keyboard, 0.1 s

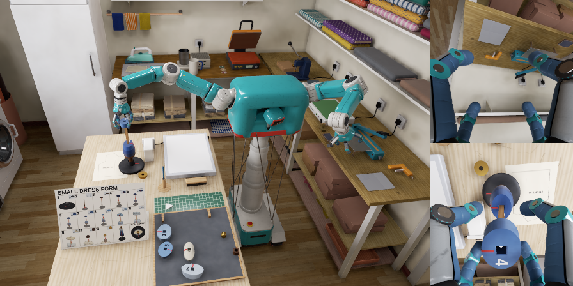R -444 938 1402, 1 100 -8, -78 6 62, 63, tips 0 -37 123, 37 0 123, 0 40 123, -39 0 123. L 677 881 1224, 55 77 32, -83 44 34, 84, tips 0 48 123, 49 0 123, 0 -49 123, -49 0 123. Base. Camera 1257, 2 60 80, 100 -4 0

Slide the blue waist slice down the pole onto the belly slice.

R> f7 x15
